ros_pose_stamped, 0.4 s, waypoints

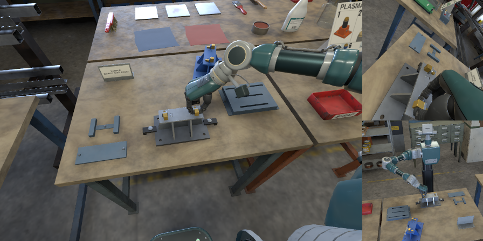R 482 -129 104, 0 0 -100, 9 100 0, 3, tips 16 34 124, 16 58 126, 6 45 63, -10 42 56, -22 42 51. Base. Head -10 54. Camera 125 -16 557, 58 -10 -81, -17 -99 0
pose: {position: {x: 0.4817, y: -0.1292, z: 0.1037}, orientation: {x: 0.047, y: 0.999, z: -0.001, w: 0.002}}
gripper: {position: 0.0029}
thumb: {thumb_x: 0.0156, thumb_y: 0.0337, thumb_z: 0.1244}
index: {index_x: 0.0164, index_y: 0.0582, index_z: 0.1257}
middle: {middle_x: 0.0064, middle_y: 0.0452, middle_z: 0.0625}
ring: {ring_x: -0.0101, ring_y: 0.0421, ring_z: 0.0561}
little: {little_x: -0.0218, little_y: 0.0416, little_z: 0.0507}
base: {forward: 0.0000, left: 0.0000, turn_left: 0.000}
head: {pan: -0.170, tilt: 0.940}

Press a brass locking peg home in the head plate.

pose: {position: {x: 0.4825, y: -0.1293, z: 0.1078}, orientation: {x: 0.050, y: 0.999, z: -0.001, w: 0.003}}
gripper: {position: 0.0000}
thumb: {thumb_x: 0.0156, thumb_y: 0.0347, thumb_z: 0.1239}
index: {index_x: 0.0165, index_y: 0.0567, index_z: 0.1252}
middle: {middle_x: 0.0063, middle_y: 0.0454, middle_z: 0.0623}
ring: {ring_x: -0.0101, ring_y: 0.0424, ring_z: 0.0558}
little: {little_x: -0.0215, little_y: 0.0418, little_z: 0.0504}
head: {pan: -0.168, tilt: 0.940}
